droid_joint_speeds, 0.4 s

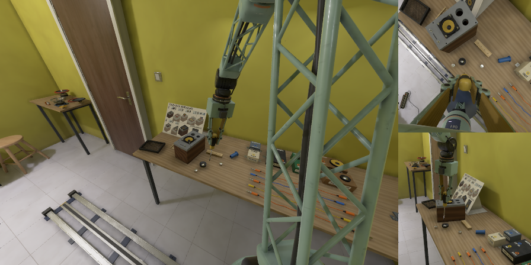R joints 18 17 118 8 45 -13, 606 -157 267, 3 9 -100, -19 -98 -10, 31. Torso joints 31. Base. Head -24 32. Camera 62 174 722, 77 -34 -54, -40 -92 0

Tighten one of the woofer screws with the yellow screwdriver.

[-0.12, 0.01, -0.18, -0.07, 0.13, -1.09, 0.87, 0.000, 0.000, 0.000, 0.000, 0.00, 0.00]
